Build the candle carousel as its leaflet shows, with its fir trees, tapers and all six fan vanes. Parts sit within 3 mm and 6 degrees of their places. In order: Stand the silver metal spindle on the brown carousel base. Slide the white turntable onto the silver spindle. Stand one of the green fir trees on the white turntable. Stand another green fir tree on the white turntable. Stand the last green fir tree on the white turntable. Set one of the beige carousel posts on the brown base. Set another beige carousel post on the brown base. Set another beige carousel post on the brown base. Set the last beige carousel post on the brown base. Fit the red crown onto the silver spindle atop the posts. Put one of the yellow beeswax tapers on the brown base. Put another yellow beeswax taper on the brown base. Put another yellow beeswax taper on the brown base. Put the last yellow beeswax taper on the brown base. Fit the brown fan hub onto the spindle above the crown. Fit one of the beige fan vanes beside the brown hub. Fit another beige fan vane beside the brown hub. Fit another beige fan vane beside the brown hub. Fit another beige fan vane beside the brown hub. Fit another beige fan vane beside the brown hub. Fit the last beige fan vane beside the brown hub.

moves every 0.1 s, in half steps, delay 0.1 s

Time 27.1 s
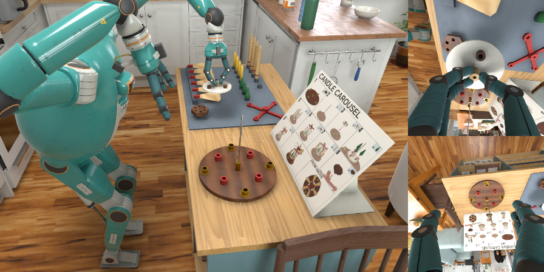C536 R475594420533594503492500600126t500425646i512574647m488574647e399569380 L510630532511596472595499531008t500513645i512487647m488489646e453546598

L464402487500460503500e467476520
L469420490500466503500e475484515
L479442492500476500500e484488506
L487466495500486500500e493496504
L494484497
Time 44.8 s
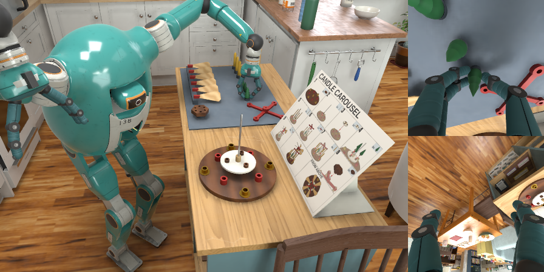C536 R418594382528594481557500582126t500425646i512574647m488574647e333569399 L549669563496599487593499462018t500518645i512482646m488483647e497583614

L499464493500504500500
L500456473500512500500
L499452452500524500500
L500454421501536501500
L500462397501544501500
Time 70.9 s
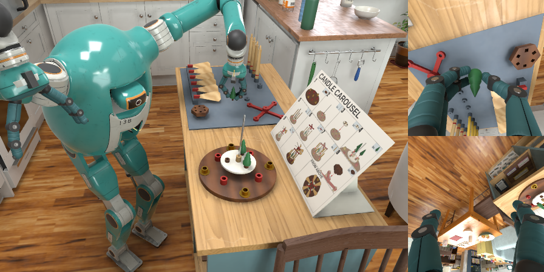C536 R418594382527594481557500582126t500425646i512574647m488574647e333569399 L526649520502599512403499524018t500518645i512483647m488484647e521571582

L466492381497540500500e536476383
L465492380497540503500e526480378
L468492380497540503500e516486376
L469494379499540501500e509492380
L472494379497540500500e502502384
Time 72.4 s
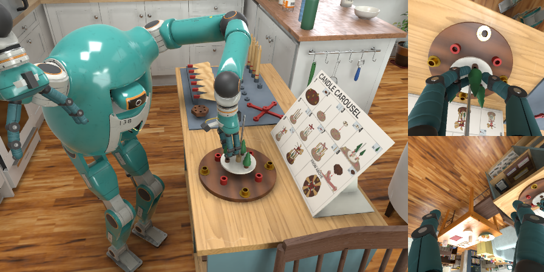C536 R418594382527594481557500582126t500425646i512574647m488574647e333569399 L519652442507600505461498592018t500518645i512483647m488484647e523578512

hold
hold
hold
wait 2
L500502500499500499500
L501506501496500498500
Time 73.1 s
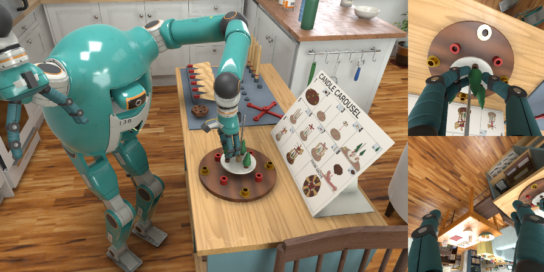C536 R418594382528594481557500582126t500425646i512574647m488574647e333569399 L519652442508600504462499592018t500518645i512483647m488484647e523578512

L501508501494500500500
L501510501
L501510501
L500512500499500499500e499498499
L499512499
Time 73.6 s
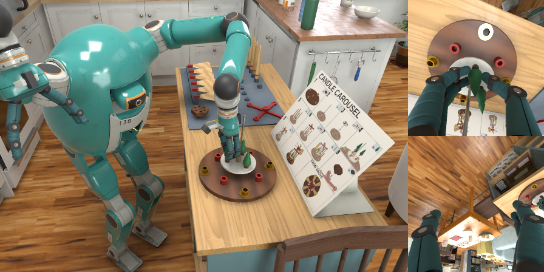C536 R418594382528594481557500582126t500425646i512574647m488574647e333569399 L519655442508600501462502592018t500518645i512483647m488484647e524578513

L499510499
L500512500
L500500500
L501498501
hold
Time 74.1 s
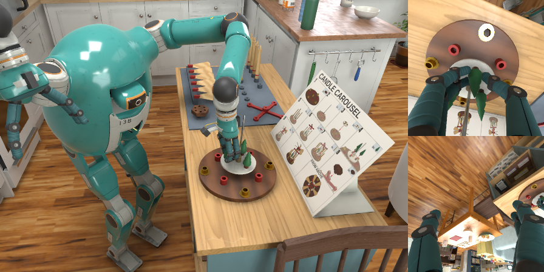C536 R418594382527594481557500582126t500425646i512574647m488574647e333569399 L519656442508600501462502592018t500518645i512483646m488484647e524578513

hold
hold
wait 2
L501502501
hold
L500506500
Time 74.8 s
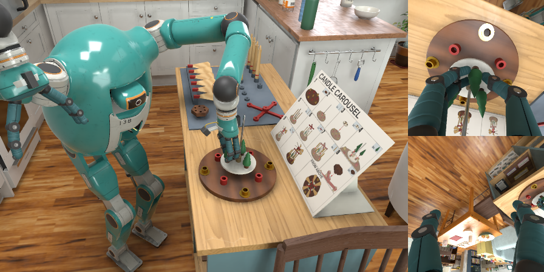C536 R418594382528594481557500582126t500425646i512574647m488574647e333569399 L519656442508600501462502592018t500518645i512483646m488484647e524579513

L500508500
L500508500
L500504500
L500504500
L500502500i500505498m500505499
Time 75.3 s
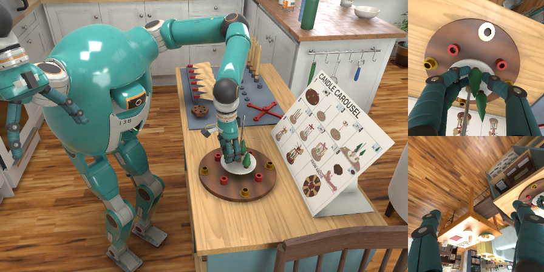C536 R418594382528594481557500582126t500425646i512574647m488574647e333569399 L519657442508600501462502592018t500518645i512483646m488484646e524579513

hold
hold
Lt500495498i500504499m500503499
Lt500499500i500501500m500501500
Lt500501500i500499500m500499500
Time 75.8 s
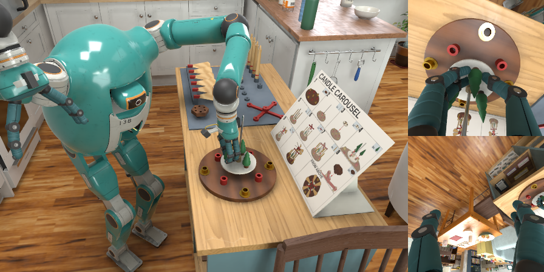C536 R418594382528594481557500582126t500425646i512574647m488574647e333569399 L519658442508600501462502592018t500518645i512483646m488484647e524580513

Lt500502500i500498500m500498500
Lt500503500i500496500m500496500
Lt500504500i500495500m500494500
Lt500504500m500494500
hold
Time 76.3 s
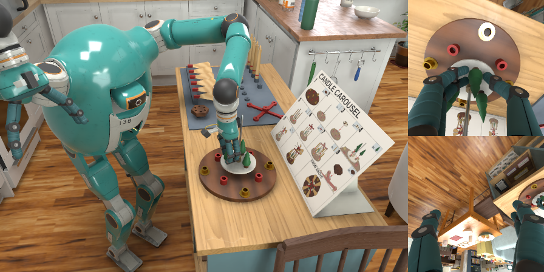C536 R418594382528594481557500582126t500425646i512574647m488574647e333569399 L519658442508600501462502592027t500523646i512478646m488479647e524580513

hold
Li500499500
hold
hold
L500494500
L500486500
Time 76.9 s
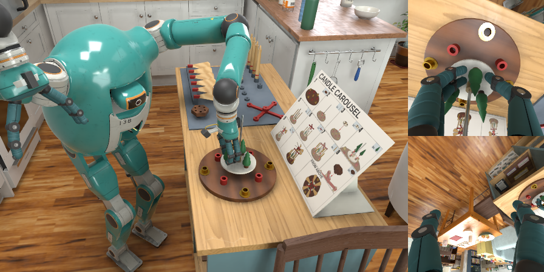C536 R418594382528594481557500582126t500425646i512574647m488574647e333569399 L519657442508600501462502592032t500525646i512476647m488476647e524579513

L500472500
L499460501
L494448505500498500500
L487440512500496500500t500499500m500501500
L479438533501490501500t500496499i500503500m500504499
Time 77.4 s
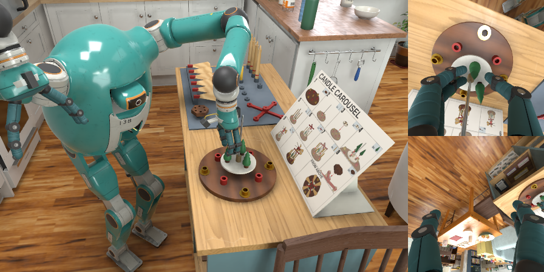C536 R418594382528594481557500582126t500425646i512574647m488574647e333569399 L517644445508600501459503591031t500524646i512476647m488476647e523573516

L474442554501484501500t500499500i500502500m500502500e502454550
L476450580500478503500m500501500e504454572
L485458601500474503500
L503470615501472501500
L518472617501470501500
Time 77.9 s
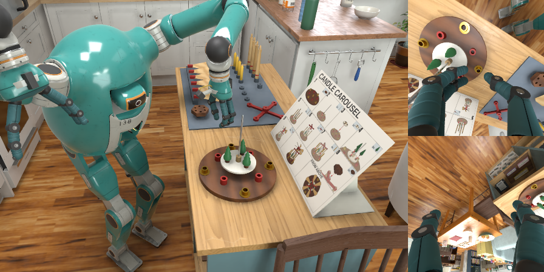C536 R418594382528594481557500582126t500425646i512574647m488574647e334569399 L513633466507600502442503582028t500523646i512478646m488478647e525563537

L528480619501470501500e501494619
L534484619500470503500e492500624
L539484619500468503500e484508624
L542486619503468503500e476514621
L544484615501470501500
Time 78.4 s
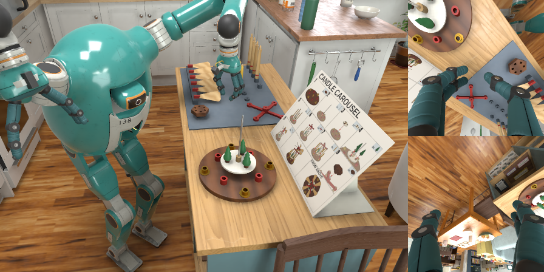C536 R418594382528594481557500582126t500425646i512574647m488574647e333569399 L523628499504600503421502561028t500523646i512478646m488478647e522564571

L544486615501470501500
L545486616501470501500
L545486616500470500500
L544486615500470500500
L544486615500470500500
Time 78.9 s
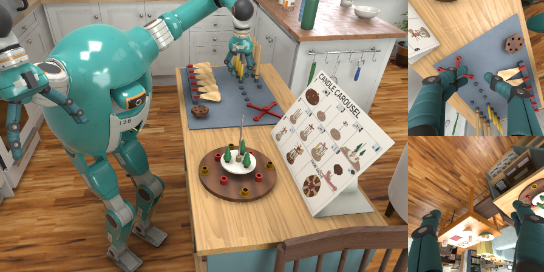C536 R418594382528594481557500582126t500425646i512574647m488574647e333569399 L534624531502600502407501537028t500523646i512478646m488478647e510573599

L545486614500470500500
L546486615501470501500
L545486616501470501500e457530542
L544486615500470500500
L545488614500470500500
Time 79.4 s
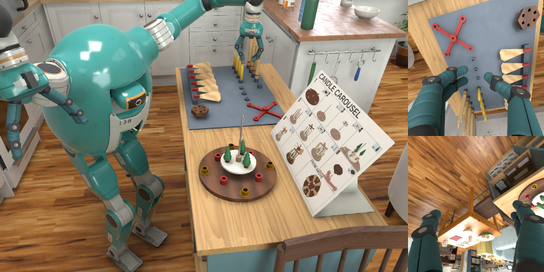C536 R418594382528594481557500582126t500425646i512574647m488574647e333569399 L546621562500600502400500509028t500523646i512478646m488478647e497582613

L545488616500470500500
L545490616500470500500
L545494616500468500500e487510509
L544502612499466499500e494508505
L543508605500466497500e499502501
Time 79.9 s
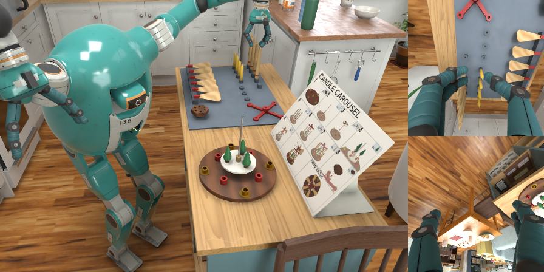C536 R418594382528594481557500582126t500425646i512574647m488574647e333569399 L558619594499600499402499479028t500523646i512478646m488478647e492584617

L536516589501470499500e503498497
L527520568501478499500
L517518539501486499500
L508514517501492499500
L504508504
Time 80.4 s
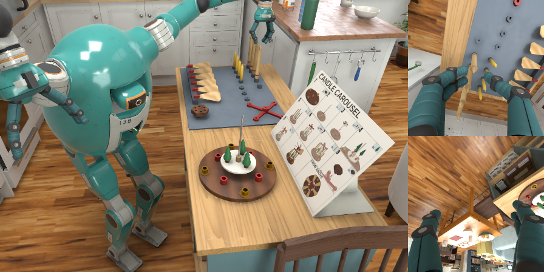C536 R418594382528594481557500582126t500425646i512574647m488574647e333569399 L564624610499600499408499461028t500523646i512478646m488478647e492583616

hold
hold
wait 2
L500506500
L500516500
L500530500
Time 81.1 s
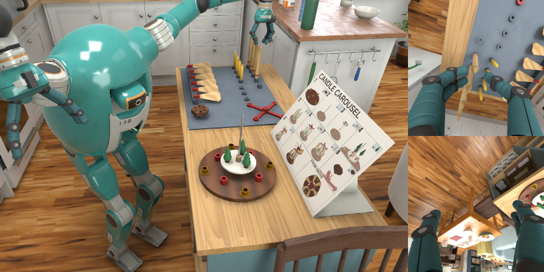C536 R418594382528594481557500582126t500425646i512574647m488574647e333569399 L564625610500600499408499461028t500523646i512478646m488478647e492584617

L499542499
L499552499
L500556500e494512505
L500552500
L500544500
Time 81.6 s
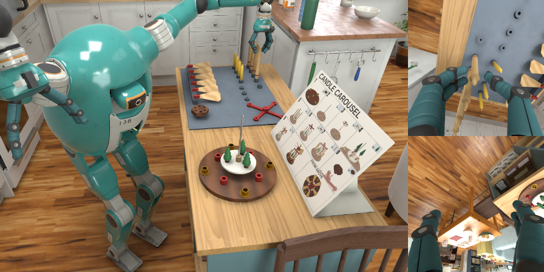C536 R418594382527594481557500582126t500425646i512574647m488574647e333569399 L564639609500600500408499461028t500523646i512478646m488478647e490586618

L499530501
L500518500
L500508500
hold
hold
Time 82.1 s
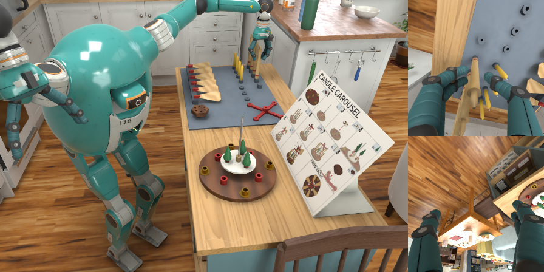C536 R418594382528594481557500582126t500425646i512574647m488574647e333569399 L564643610500600499408500461028t500523646i512478646m488478647e490586618

L500500500t500495500i500504500m500505500
Li500505500m500506500
Lt500494500i500505500m500506500
Lt500494500i500505500m500506500
Lt500495500i500505500m500506500
Lt500494500i500505500m500506500
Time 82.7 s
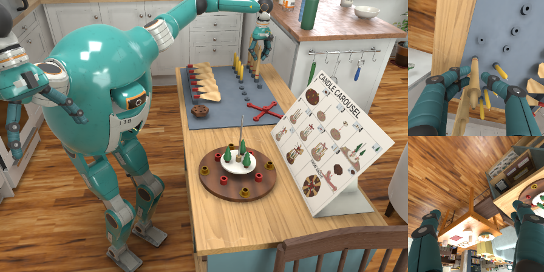C536 R418594382528594481557500582126t500425646i512574647m488574647e333569399 L564643610500600499408500461014t500516646i512484647m488485647e490586618

Lt500495500i500505500m500506500
Lt500499500i500505500m500506500
Lt500493497i500505498m500505497
Lt500481490i500513494m500513493
Lt500471483i500520490m500520489
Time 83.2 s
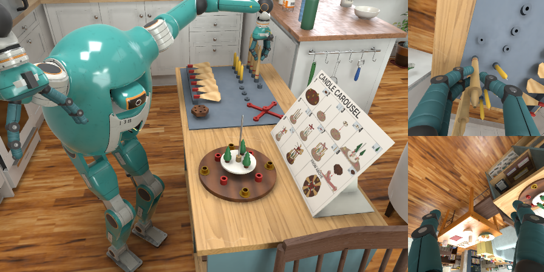C536 R418594382528594481557500582126t500425646i512574647m488574647e333569399 L564643610500600499408500461004t500511645i512488647m488492646e490586618

Lt500471482i500523488m500520489
Li500525487
Lt500473483i500526486m500514493
Lt500476485i500526487m500507497
Lt500481490i500521490m500502500
